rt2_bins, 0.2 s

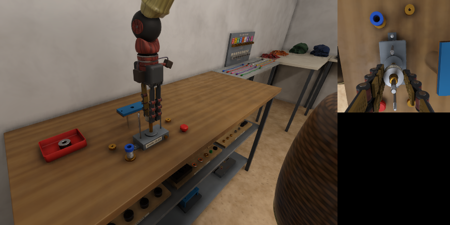R 537 311 116, 0 0 -100, 97 25 0, 36. Camera 52 501 409, 77 -42 -49, -47 -88 1

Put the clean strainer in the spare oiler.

0 129 128 105 128 128 128 191
